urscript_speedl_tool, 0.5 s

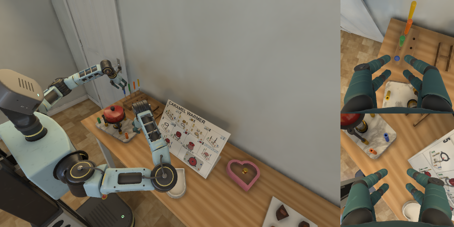R -129 674 598, -7 94 32, 97 -1 25, 38, tips 19 -27 131, 19 27 131, -19 27 131, -19 -27 131. L -342 667 1006, 17 89 41, 92 0 -39, 27, tips 19 22 131, 19 -22 131, -19 -22 131, -19 21 131. Base. Camera 874, 2 68 73, 100 -4 0

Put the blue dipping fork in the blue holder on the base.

speedl(in_tool([0.000, 0.000, 0.000, 0.00, 0.00, 0.00]), a=5) # right
rq_move(168) # right
set_thumb([0.000, 0.000, 0.000]) # right
set_index([0.000, 0.000, 0.000]) # right
set_middle([0.000, 0.000, 0.000]) # right
set_ring([0.000, 0.000, 0.000]) # right
speedl(in_tool([-0.038, 0.000, 0.080, 0.00, 0.00, 0.00]), a=5) # left
rq_move(194) # left
set_thumb([0.000, 0.000, 0.000]) # left
set_index([0.000, 0.000, 0.000]) # left
set_middle([0.000, 0.000, 0.000]) # left
set_ring([0.000, 0.000, 0.000]) # left
set_base([0.000, 0.000, 0.000])
